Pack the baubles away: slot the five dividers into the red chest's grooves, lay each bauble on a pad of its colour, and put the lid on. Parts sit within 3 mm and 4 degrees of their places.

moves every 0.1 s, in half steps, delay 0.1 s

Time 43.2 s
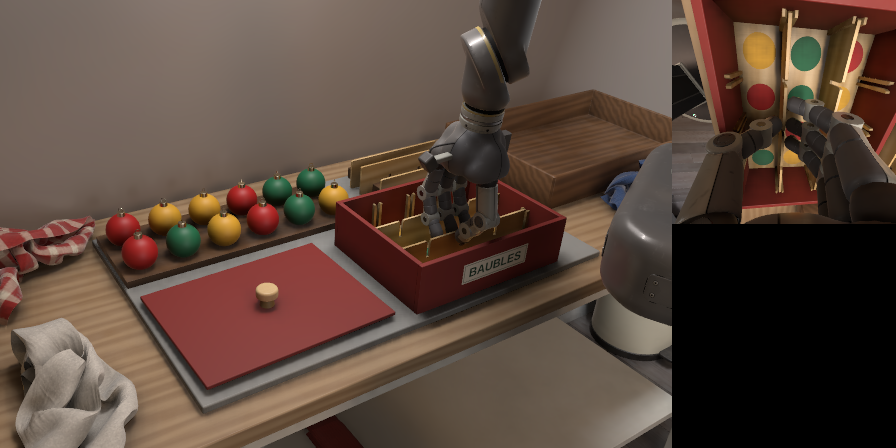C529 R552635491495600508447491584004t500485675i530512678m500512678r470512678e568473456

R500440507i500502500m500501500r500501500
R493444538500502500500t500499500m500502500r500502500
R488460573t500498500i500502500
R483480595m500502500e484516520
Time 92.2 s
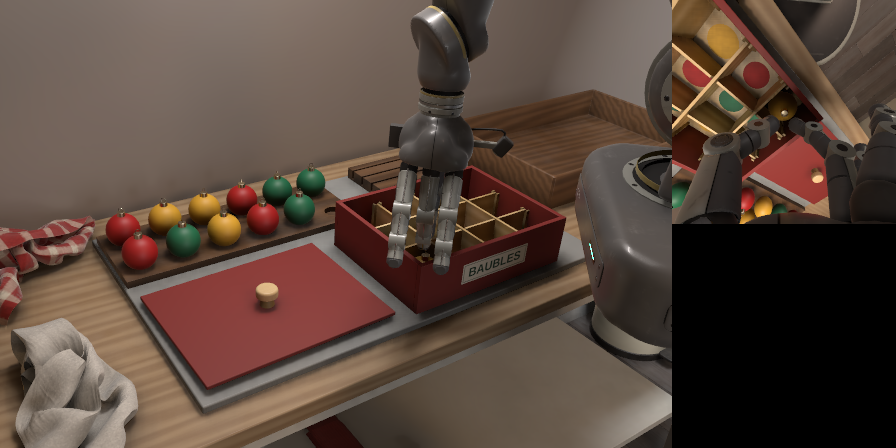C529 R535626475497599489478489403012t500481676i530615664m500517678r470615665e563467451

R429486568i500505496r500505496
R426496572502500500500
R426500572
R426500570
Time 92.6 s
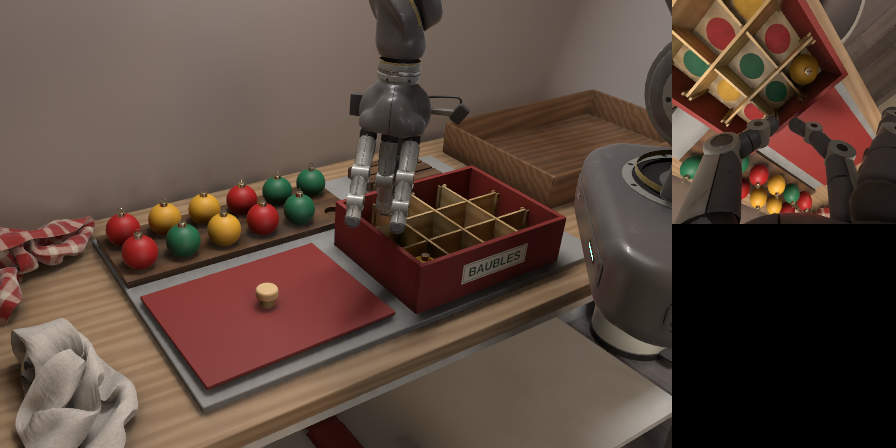C529 R521622489498599490478489403012t500481676i530624657m500517678r470624657e558471453

R424502573502500500500e455540527
R426502572e454542525
R427502568
R433504565502500502500
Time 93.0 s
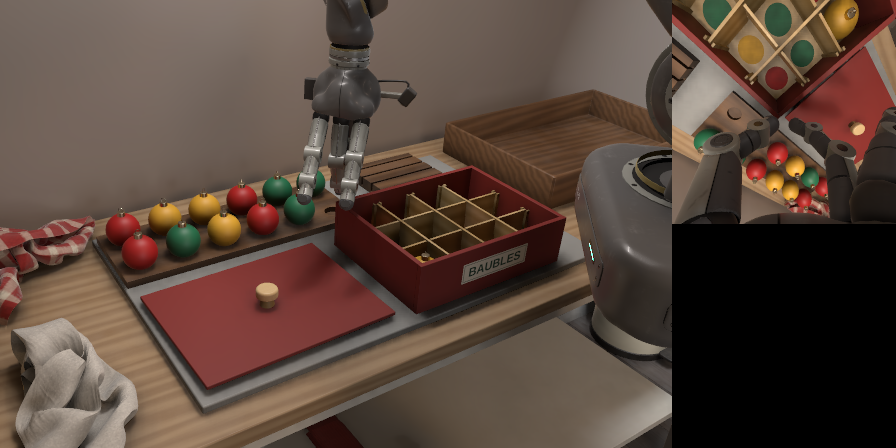C529 R504622505499600490478490403012t500481676i530624657m500517678r470624657e548480460

R442510559
R455516545
R470520529502500502500
R485520514
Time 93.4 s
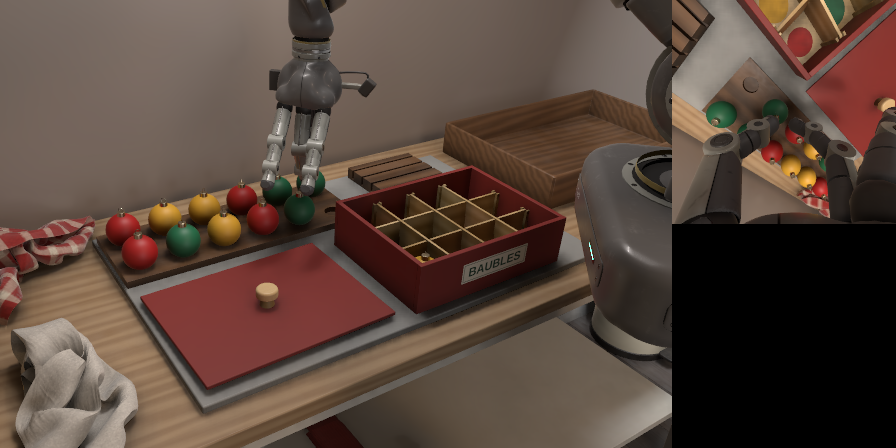C529 R491624517499600491478490403012t500481676i530624657m500517678r470624657e541491467

R495514503
R498506500
hold
hold
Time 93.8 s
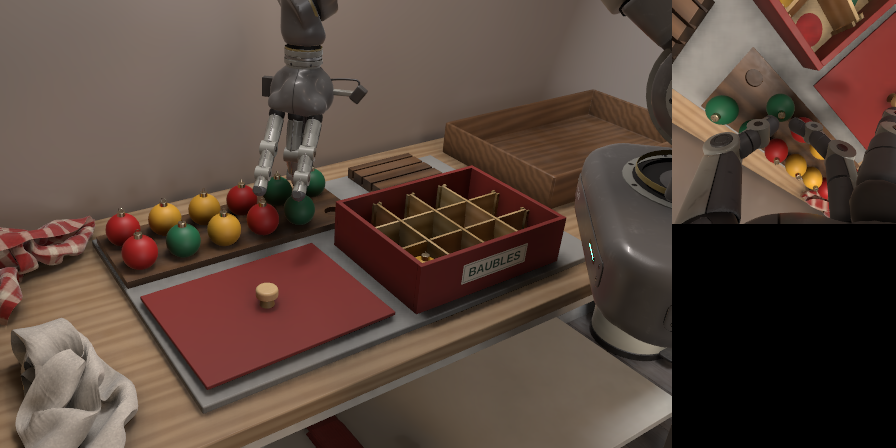C529 R489627519498600491478491403012t500481676i530624657m500517678r470624657e539494469

R502510500t500498500m500502500
R500520500500502500500
R500528500
R500526500
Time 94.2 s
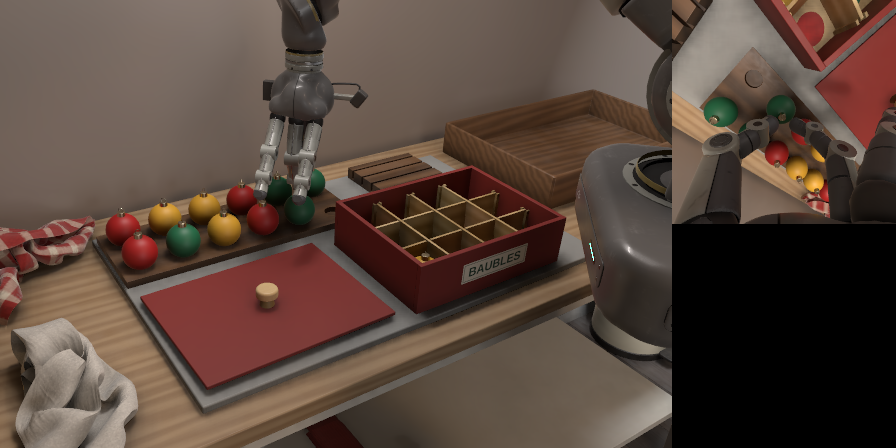C529 R489630519498600491478491403014t500480676i530624657m500518678r470624657e539495469

R500520500
R500512500
R500506500
hold
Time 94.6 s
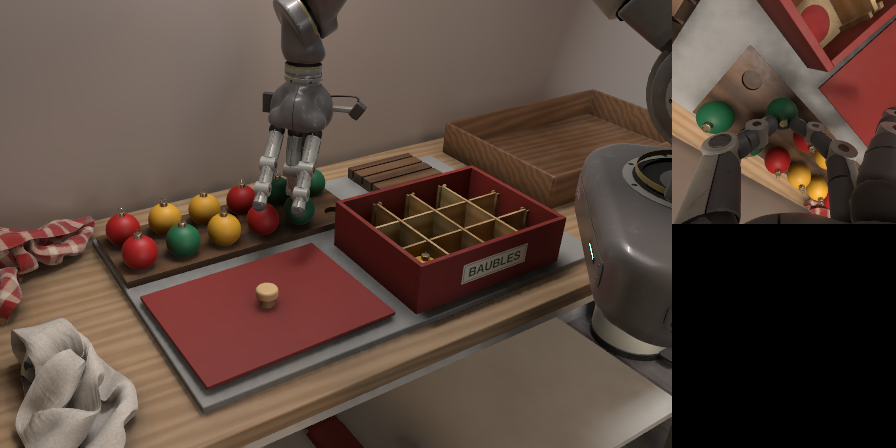C529 R489634519498600491477491403016t500479676i530624657m500518678r470624657e538498471

hold
Rt500505500m500496500
hold
Rt500505500m500496500
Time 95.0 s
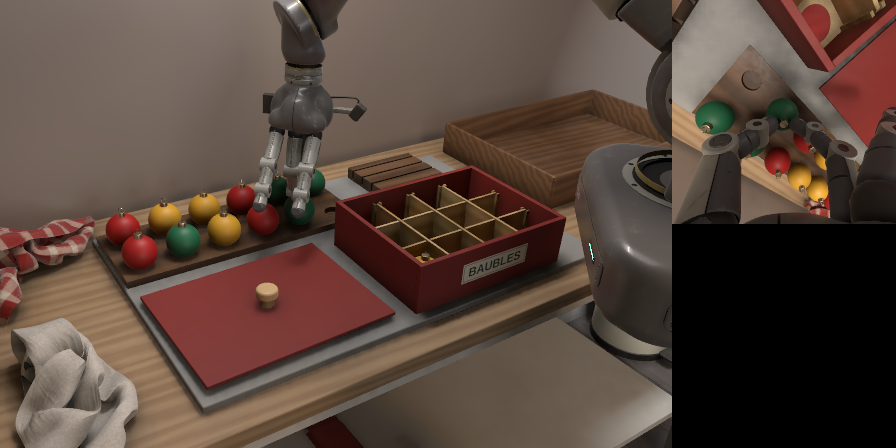C529 R489634520498600492477491403013t500481676i530624657m500517678r470624657e538498471

Rt500502499m500498499
Ri500498502r500498502
Rt500503499i500497503m500496499r500497503
hold
Ri500497502r500497502
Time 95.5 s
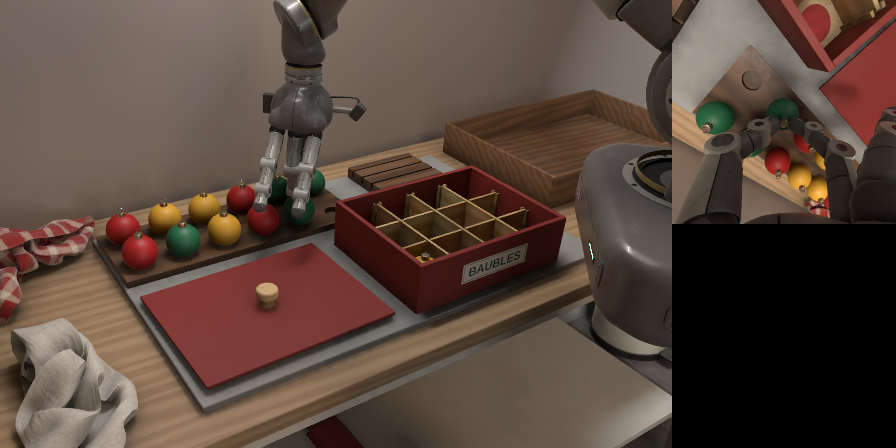C529 R489634520498600492477491403010t500483676i530623659m500516678r470623658e538498471

Rm500497499
R500500500i500498502m500496499r500498501
Rt500504498i500494504m500495498r500494504
R500498500i500493505r500494505
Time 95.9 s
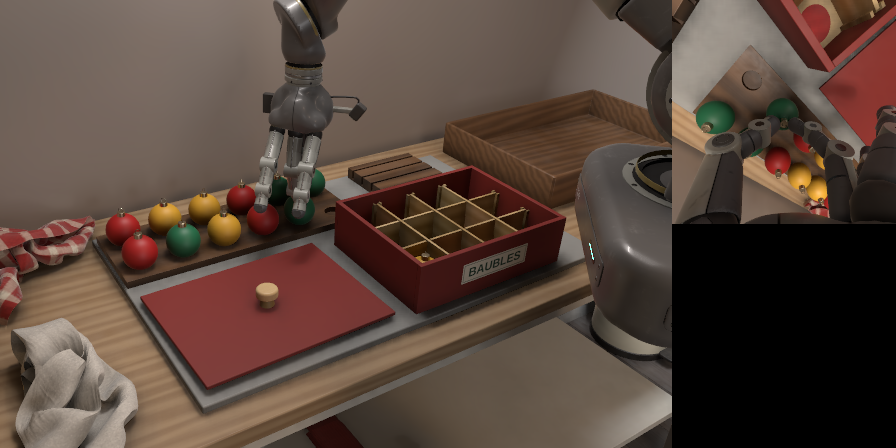C529 R489634520498600492477491403009t500483676i530620661m500515678r470620661e538498471

Rt500504499i500495504r500494504
Ri500495503r500495504
R500498500i500496503r500496503
R500496500
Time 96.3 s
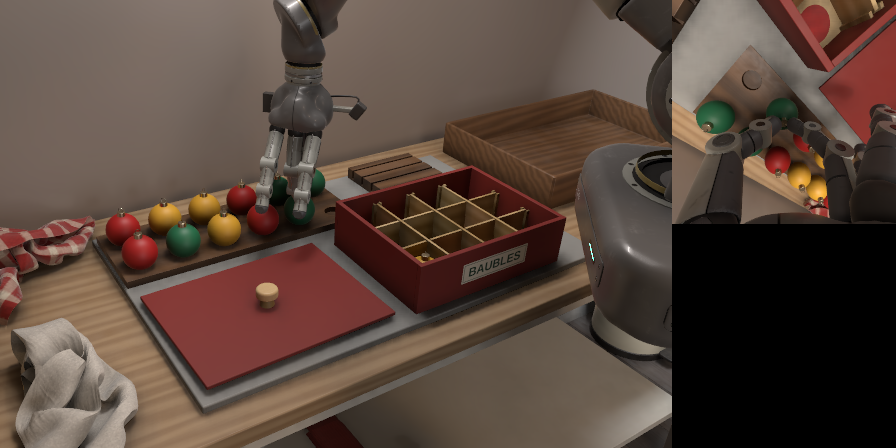C529 R489634520498600492477491403007t500484676i530614666m500514678r470613666e538497471

R500496500
Ri500499501r500498501
R500498500
hold
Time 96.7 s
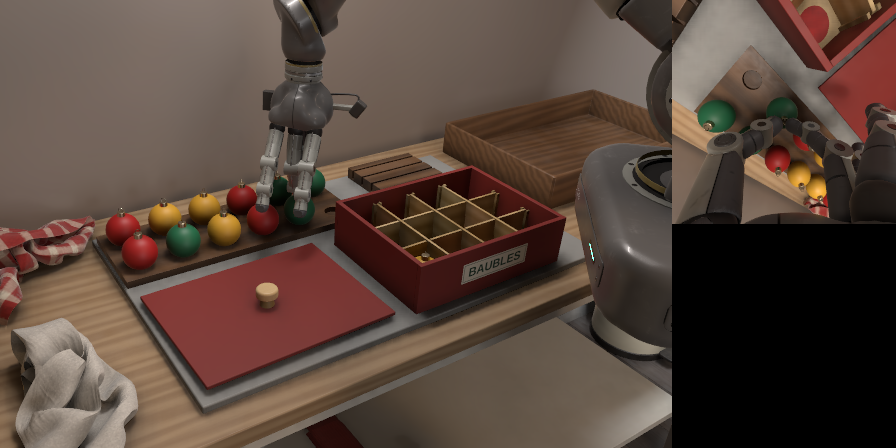C529 R489633520498600492477491403003t500486675i530610668m500512677r470610668e538497471

Rm500498500
Ri500500499
Rr500501500
Rt500499500i500504497m500501500r500504497
Rt500496500i500511493m500505501r500511492
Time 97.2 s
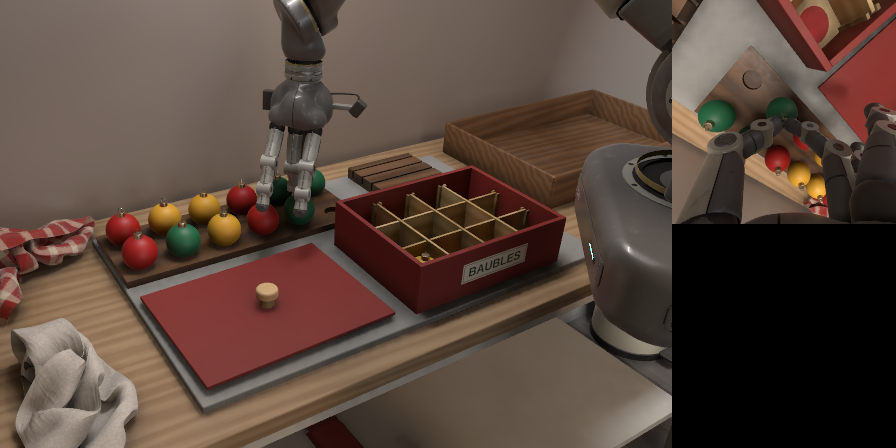C529 R489633519498600491477491403001t500486675i530609668m500511677r470609668e538497470

Rt500493500i500514490m500507501r500514489
Rt500494501i500511491m500507502
Ri500505495m500504501
hold
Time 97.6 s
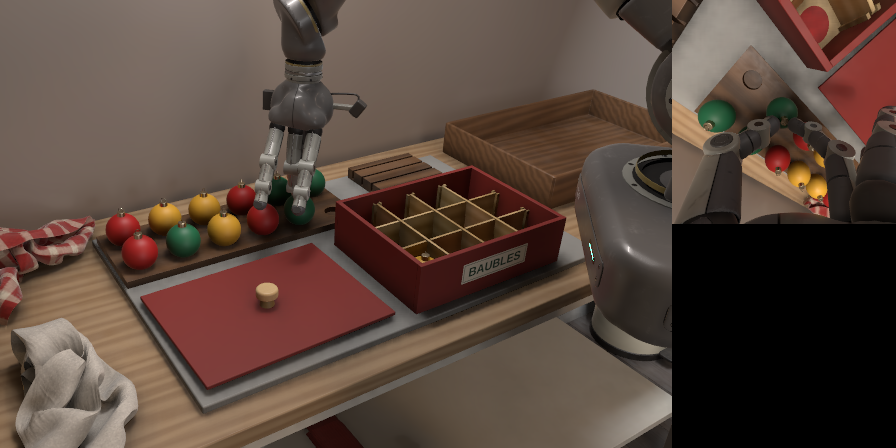C529 R489633520498600491477491403012t500481675i530622659m500516678r470622659e538497470

R500496500t500499500i500504497
R500492500i500503497
R500484498i500504496
R500480498
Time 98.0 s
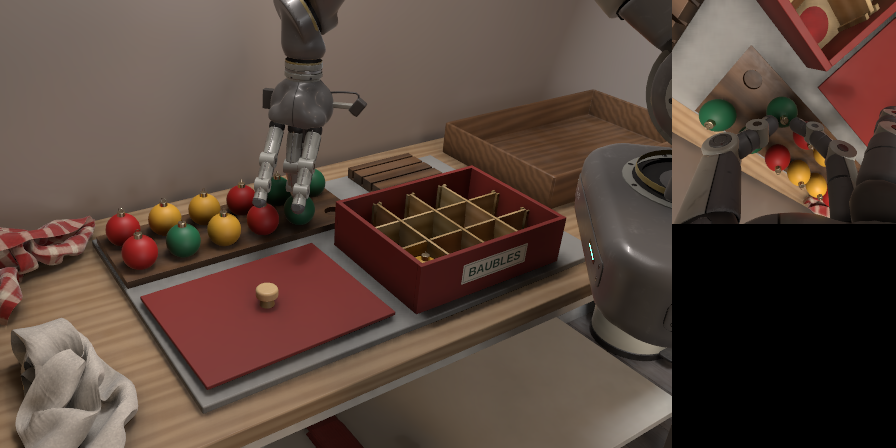C529 R489632520498600492477491403015t500480676i530623658m500518678r470624657e538496470

R500480500i500501499
R500484500
hold
R500498500
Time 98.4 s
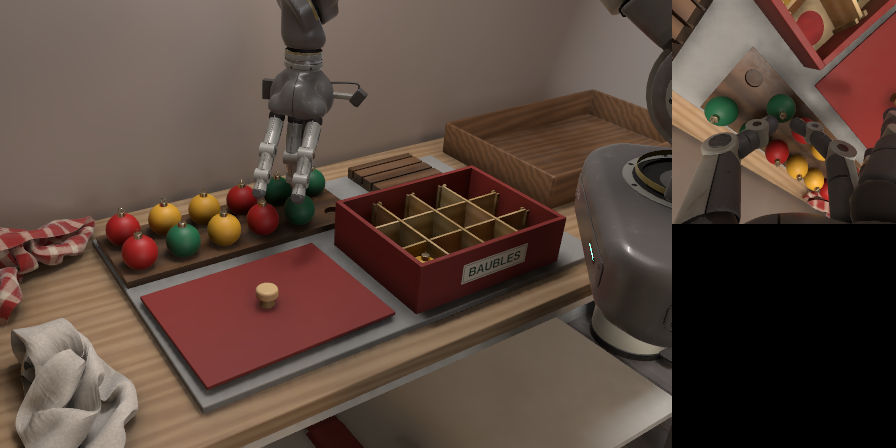C529 R489628519498600492477491403015t500480676i530625657m500518678r470624657e539494469

hold
hold
R502506498504498501500
R501514496509498502500
R501522496508500500500
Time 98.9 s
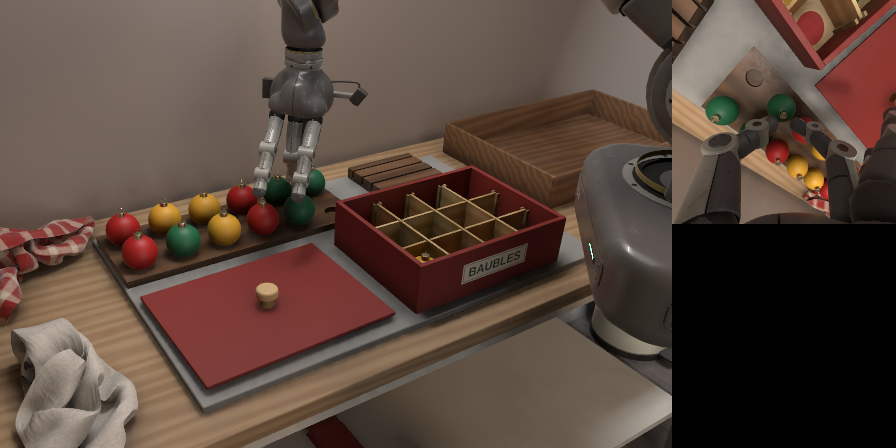C529 R489628519498600493478492403015t500480676i530625657m500518678r470624657e539494469

R502526498506500501500
R500522500
R500514500
hold
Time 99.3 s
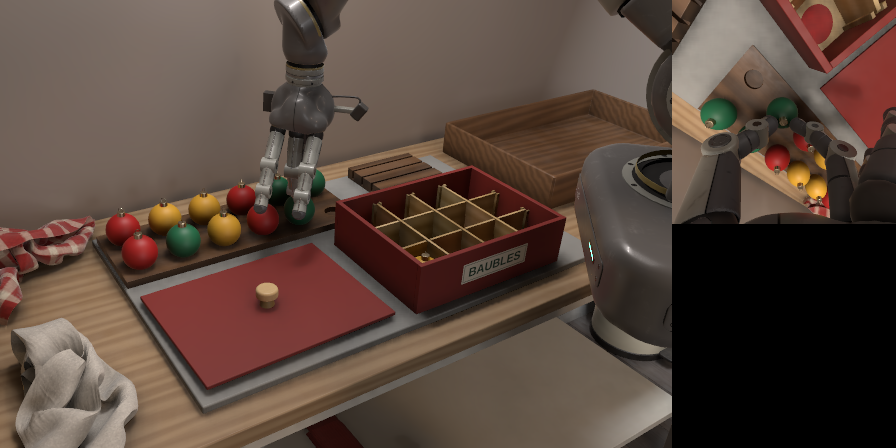C529 R489633519497600497478497402015t500480676i530625657m500518678r470624657e538495468

hold
R500500500
hold
Rt500504500m500495500
Rt500502500i500499502m500497499r500499501
Ri500496504m500497499r500496503
Ri500500501r500501500
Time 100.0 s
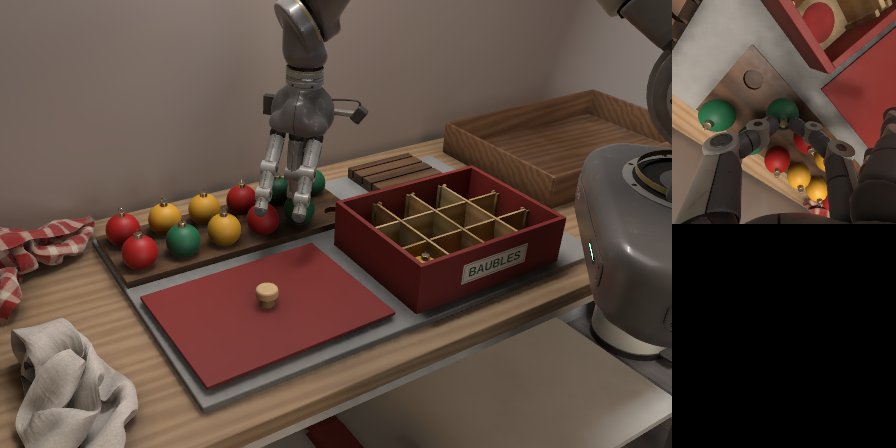C529 R489634519497600497478497402011t500482676i530625657m500516678r470624657e537495468

Rt500502499i500499501m500497499r500499501
Ri500499500r500498502
Ri500497503r500495504
Rr500495504
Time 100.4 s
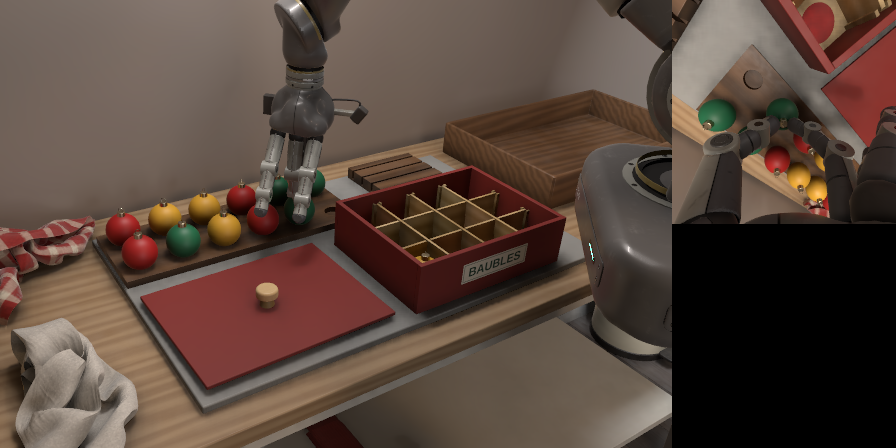C529 R489634519497600497478497402009t500482675i530622659m500515678r470622660e537495468

Rt500501500i500496503
Ri500498502m500497499r500497502
Rt500502500i500498502m500496499r500496503
R500498500t500502499i500496503r500495504
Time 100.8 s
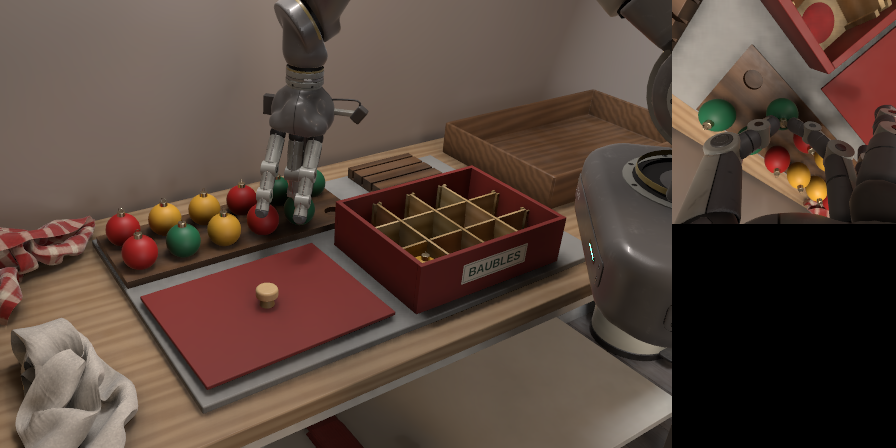C529 R489634519497600497478497402009t500482676i530619662m500514677r470617663e537495468

Ri500498502r500495504
R500498500t500503499i500499501m500496499r500496503
Ri500498501r500497502
R500496500i500499501r500498501
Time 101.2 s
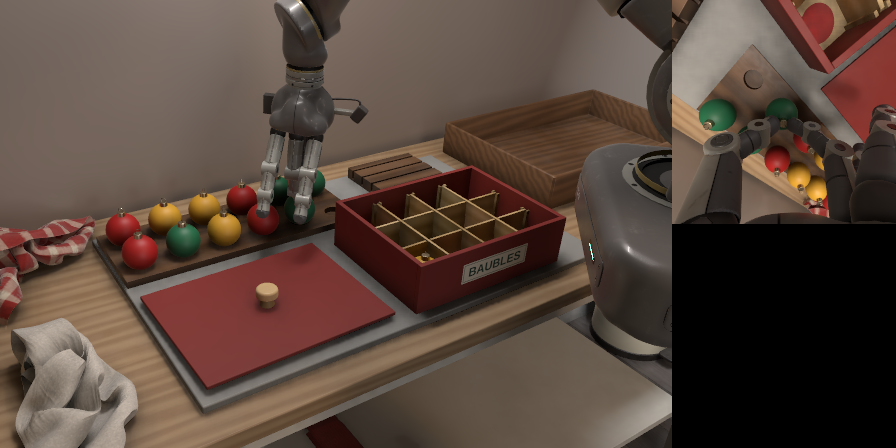C529 R489634519497600497478497402008t500483675i530617664m500514678r470612667e538495468

R500494498r500498501
Ri500498501
R500498500i500500499
hold
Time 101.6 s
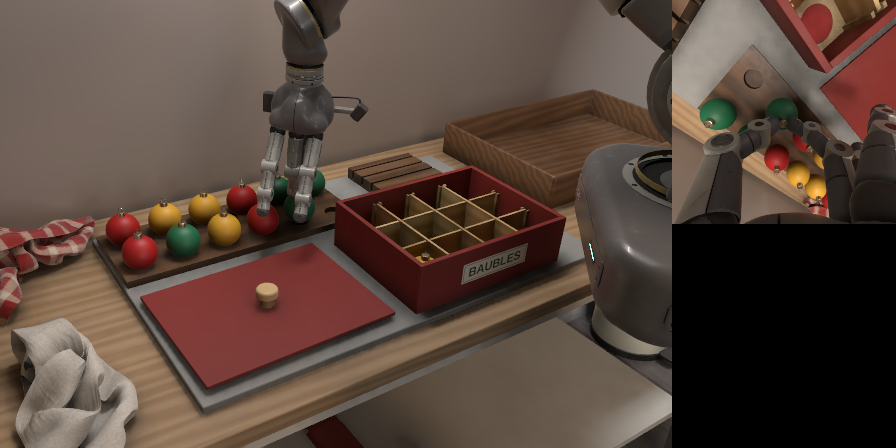C529 R489633519497600497478497402008t500483675i530614666m500514678r470609668e538494468

Ri500497502
hold
R502498498
R505488495
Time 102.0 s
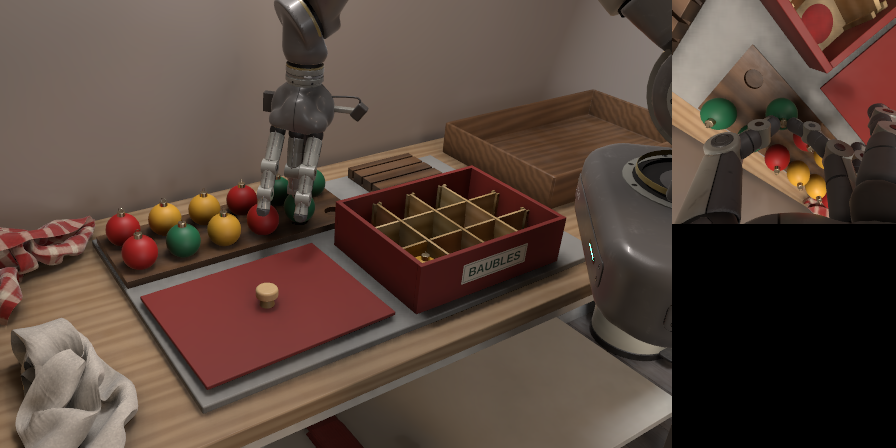C529 R489633519497600497478497402008t500483675i530612667m500514678r470609668e538494468

R510472491
R524450480498500498500e518460473
R538432469
R552426457498500498500
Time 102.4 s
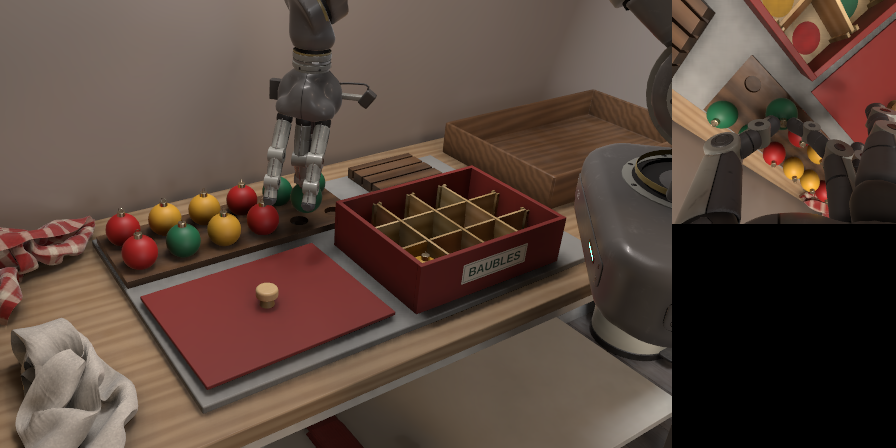C529 R493625516498600497478496402008t500483675i530610668m500514678r470609668e540489465

R564432448496500499500
R571450443494500499500
R576466437494500499500
R579486435
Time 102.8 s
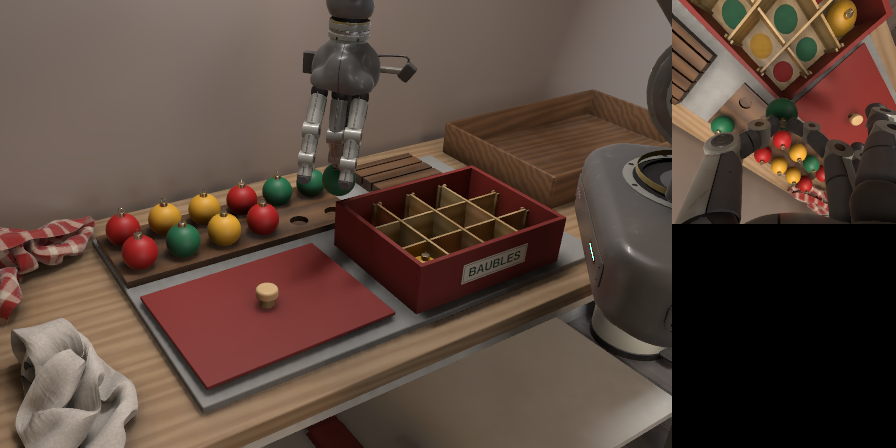C529 R507612504497600494478494403008t500483675i530610668m500514678r470609668e552474455

R580500437496502499500
R569514443493500497500
R556522456
R536520469498500498500
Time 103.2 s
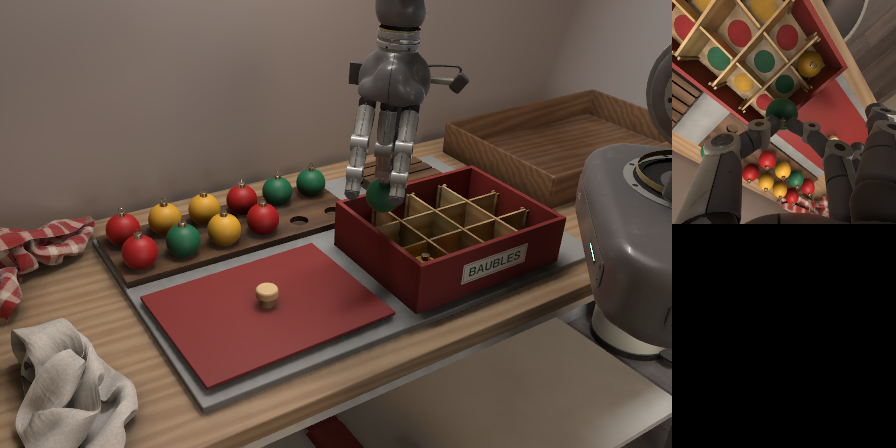C529 R524613490498600491478491403008t500483675i530610668m500514678r470609668e563466448

R522512481
R510506491
hold
hold
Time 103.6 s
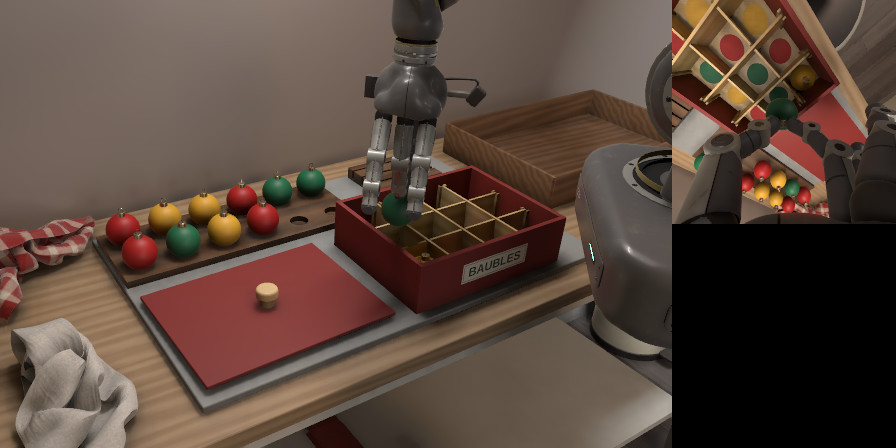C529 R528615487498600491478491403008t500483675i530610668m500514678r470609668e564466448

hold
R502516500
R502534500
R500554500500502500500
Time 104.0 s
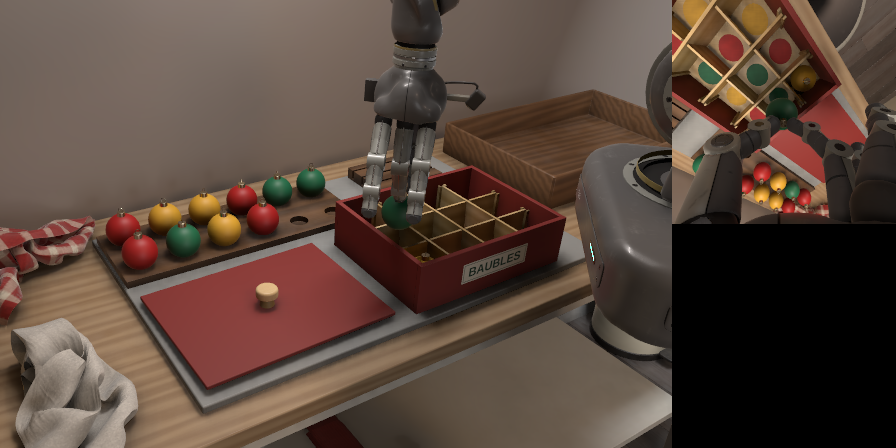C529 R528618487498600491478491403008t500483675i530610668m500514678r470609668e564466449

R498564500
R500560500e467534536
R500548500
R500532500
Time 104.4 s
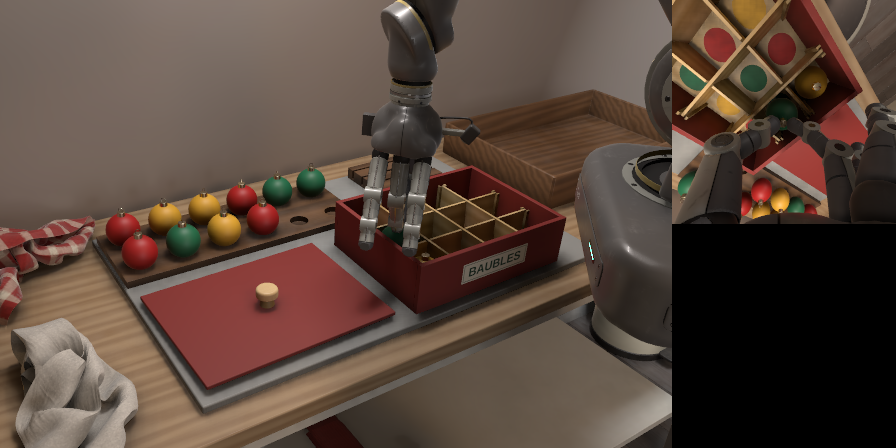C529 R528631487498600490477490403008t500483675i530610668m500514678r470609668e557473457

R500520502
hold
R500502500
hold
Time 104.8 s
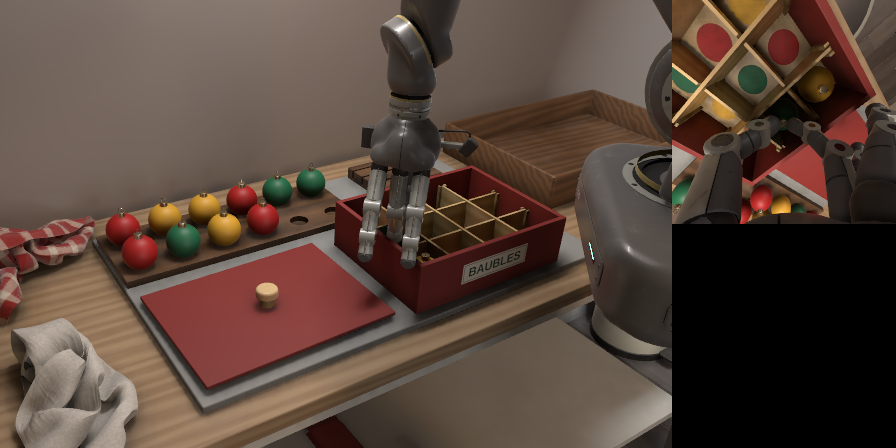C529 R528634487498600491477491403008t500483675i530610668m500514678r470609668e555476460

hold
Rt500502499i500499500m500497499
Rt500501500m500499500
Rt500499500i500501500m500501500
R500496500i500501500
R500492500t500499500m500501500
R500482500
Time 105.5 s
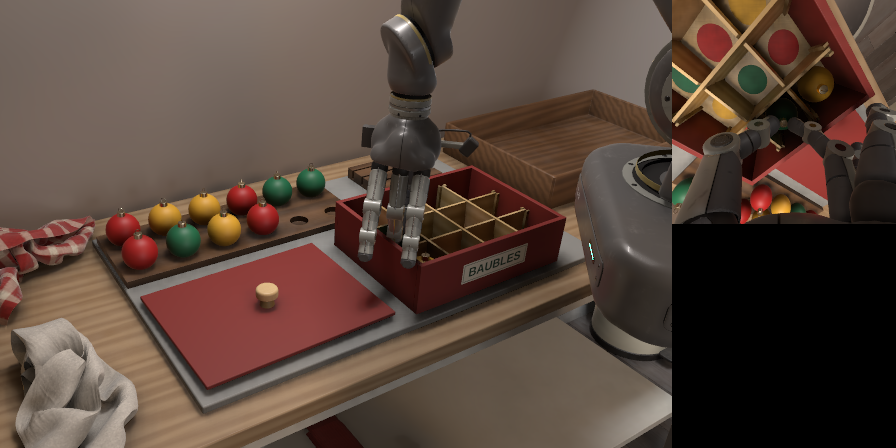C529 R528634487498600491477491403010t500482676i530611668m500515678r470609668e555476460

R496470501i500505496m500501500r500506496
R478454503500504500500i500510493r500510493
R457446508500508500500i500511491m500501500r500512491
R429460514500514500500i500509493m500501500r500509493
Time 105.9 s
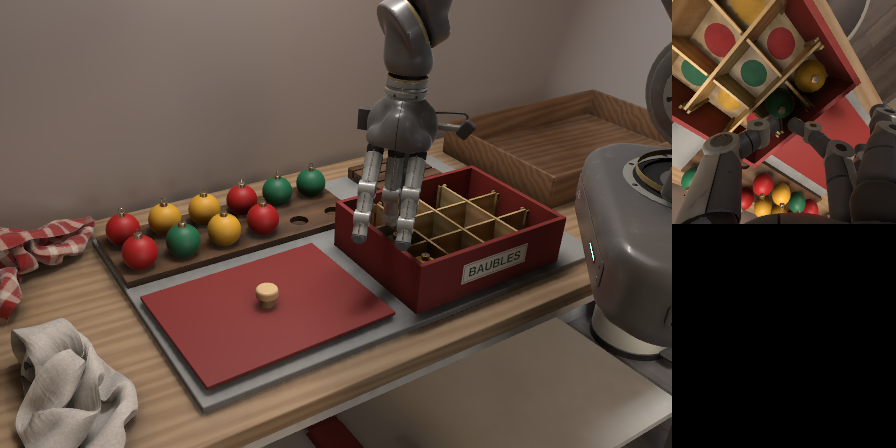C529 R524626488497600491475491404011t500482676i530617664m500516678r470616664e557472456

R407482517500518498500i500506495r500506495
R398496519500518498500r500504497
R398500519500518500500i500501499e442532497
R400500521500520502500
